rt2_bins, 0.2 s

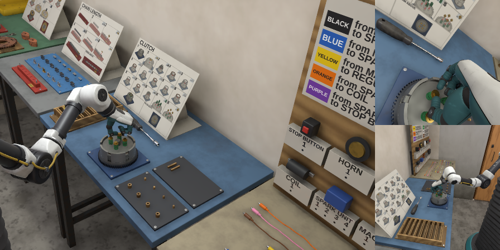R 570 -317 950, -6 5 -100, 72 -69 -8, 5, tips 18 32 106, 18 62 108, 7 43 74, -9 40 65, -21 39 60. Base. Camera -544 -845 1852, 80 20 -57, 28 -96 7

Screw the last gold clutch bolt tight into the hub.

0 129 128 128 129 127 214 245 128 130 128 128 126 128 128 128 128 128 128 128 128 128 128 128 128 128
